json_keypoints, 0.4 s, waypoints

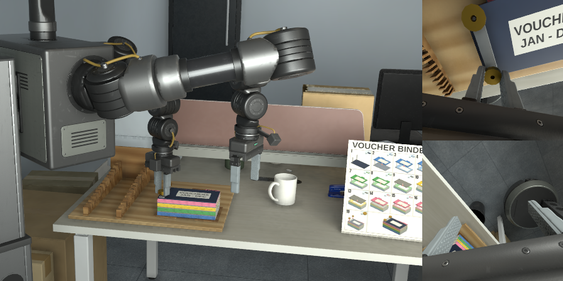R 432 -331 994, 0 0 -100, -96 -29 0, 110. L 475 58 847, 0 0 -100, 14 -99 0, 25. Base. Camera -626 -1259 1489, 68 68 -27, 71 -70 3
{"right": {"points": [432.0, -331.0, 1113.7, 494.1, -311.8, 993.7, 369.7, -349.6, 993.7]}, "left": {"points": [474.4, 58.5, 967.0, 477.8, 36.1, 847.0, 471.3, 80.6, 846.9]}, "base": [0.0, 0.0, 0.000]}

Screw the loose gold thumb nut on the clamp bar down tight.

{"right": {"points": [431.7, -330.5, 1114.1, 494.0, -311.5, 994.2, 369.6, -349.2, 994.0]}, "left": {"points": [473.8, 58.8, 966.8, 462.1, 45.4, 846.8, 485.4, 71.8, 846.7]}}
